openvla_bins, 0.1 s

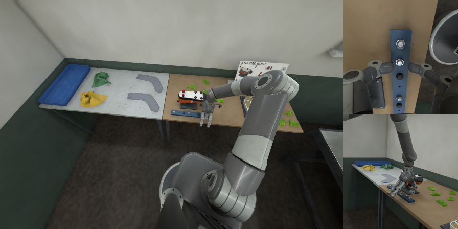R 290 -3 1039, 0 50 87, -14 86 -49, 29, tips 0 -26 157, 30 124 157, 0 25 161, -30 125 157. Camera 934, 0 -50 -87

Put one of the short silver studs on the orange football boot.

128 129 131 128 128 128 48 128 128 128 128 128 128 128 128 128 128 128 128
